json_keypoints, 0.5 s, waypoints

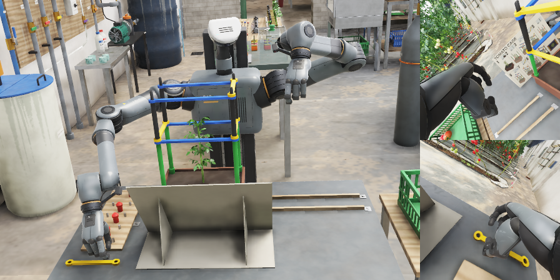R 740 -341 41, -1 21 -98, 100 4 0, 15, tips 16 25 108, 26 68 109, 6 44 74, -13 40 66. L 439 248 400, 0 1 -100, -98 18 0, 14, tips 17 -25 107, 26 -68 109, 6 -43 75, -13 -40 67. Base. Camera 1858 151 910, -91 -12 -40, -9 99 -8
{"right": {"points": [741.2, -365.5, 158.4, 722.6, -341.5, 41.1, 757.4, -340.1, 41.0], "thumb": [16.5, 24.5, 108.0], "index": [25.9, 68.2, 109.3], "middle": [5.6, 43.5, 74.2], "ring": [-13.1, 40.0, 66.5]}, "left": {"points": [438.6, 246.9, 520.4, 422.1, 250.8, 400.3, 455.6, 244.6, 400.4], "thumb": [17.3, -25.0, 107.3], "index": [25.8, -67.7, 109.3], "middle": [5.6, -43.5, 74.8], "ring": [-13.1, -40.4, 66.8]}, "base": [0.0, 0.0, 0.000]}

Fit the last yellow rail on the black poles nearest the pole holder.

{"right": {"points": [739.9, -398.7, 157.5, 723.6, -390.2, 37.7, 757.1, -395.2, 37.6], "thumb": [16.9, 25.3, 107.6], "index": [25.9, 67.5, 109.4], "middle": [5.6, 43.6, 74.9], "ring": [-13.3, 40.0, 66.8]}, "left": {"points": [438.5, 247.0, 520.4, 421.9, 250.8, 400.3, 455.7, 244.6, 400.4], "thumb": [17.2, -25.0, 107.3], "index": [26.0, -67.8, 109.3], "middle": [5.6, -43.5, 74.2], "ring": [-13.1, -40.4, 66.9]}, "base": [-0.2, 0.0, 0.000]}
